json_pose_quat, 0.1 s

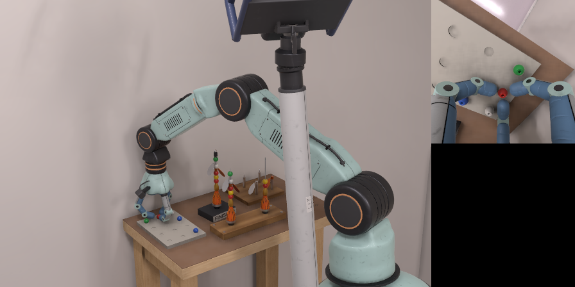R 588 167 12, 0 0 -100, 100 -1 0, 22, tips 0 -19 132, 16 10 132, -16 10 132. Base. Camera -991 1041 937, 77 -53 -36, -57 -82 -2
{"arm": {"position": [0.588, 0.167, 0.012], "rotation": [0.001, 0.711, 0.703, 0.000], "gripper": 0.022, "thumb": [0.000, -0.019, 0.132], "index": [0.016, 0.010, 0.132], "middle": [-0.016, 0.010, 0.132]}, "base": [0.000, 0.000, 0.000]}

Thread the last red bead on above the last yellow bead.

{"arm": {"position": [0.589, 0.167, 0.009], "rotation": [0.001, 0.711, 0.703, 0.001], "index": [0.016, 0.009, 0.132], "middle": [-0.016, 0.009, 0.132]}}
